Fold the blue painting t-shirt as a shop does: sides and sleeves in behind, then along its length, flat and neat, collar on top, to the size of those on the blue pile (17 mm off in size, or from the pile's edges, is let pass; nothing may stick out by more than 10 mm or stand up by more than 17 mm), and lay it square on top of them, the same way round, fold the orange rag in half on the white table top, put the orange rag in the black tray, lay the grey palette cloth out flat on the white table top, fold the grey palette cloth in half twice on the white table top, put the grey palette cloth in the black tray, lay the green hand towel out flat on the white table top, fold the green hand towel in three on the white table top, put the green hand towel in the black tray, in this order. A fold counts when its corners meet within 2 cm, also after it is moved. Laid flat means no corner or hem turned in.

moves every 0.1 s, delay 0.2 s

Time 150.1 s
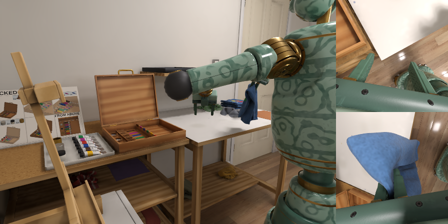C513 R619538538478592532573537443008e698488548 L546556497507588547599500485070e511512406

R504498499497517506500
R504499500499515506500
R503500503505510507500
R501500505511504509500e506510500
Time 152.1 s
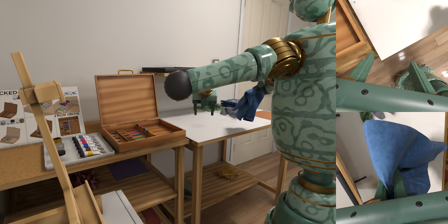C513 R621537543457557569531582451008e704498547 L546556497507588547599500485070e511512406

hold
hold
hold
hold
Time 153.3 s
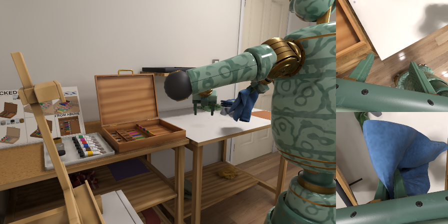C513 R613539548459564565534577446008e699497547 L546556497507588547599500485070e510512406

R476502513495500497500
R476503513495500497500
R477503513494500497500
R477503514494500497500
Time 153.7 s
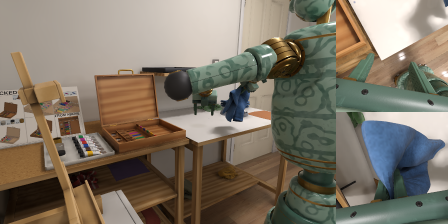C513 R603540553463571560538571440008e691496548 L546556497507588547599500485070e511512406

R476502514495500497500
R476503513495500497500
R476506515495500497500
R475509517495500498500
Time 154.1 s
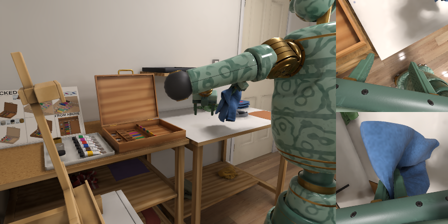C513 R592542559467577554541563435008e682496547 L546556497507588547599500485070e511512406

R475510517495500498500
R475509517495500497500
R474509517496500497500
R474509517496500498500
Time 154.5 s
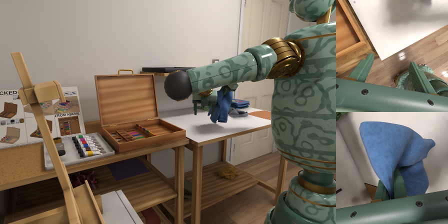C513 R581546567470583547544556430008e672498544 L546556497507588547599500485070e511512406

R474510518495500497500
R476509517496500497500
R486505509498500499500
R496501502
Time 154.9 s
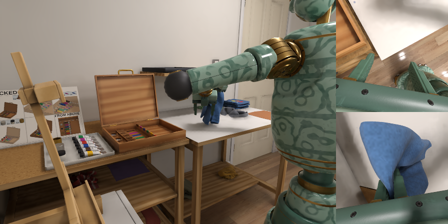C513 R570550574474588541547548426008e657500538 L546556497507588547599500485070e511512406

hold
hold
hold
hold
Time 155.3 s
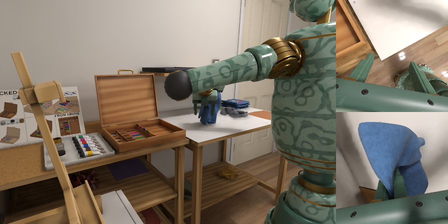C513 R567551576474588540547548426008e651500535 L546556497507588547599500485070e511512406

hold
hold
hold
hold
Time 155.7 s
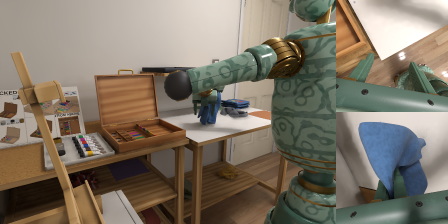C513 R567551576475588540547548426008e651500535 L546556497507588547599500485070e511512406

R500499500499500499500
hold
R500499499500500500500
hold
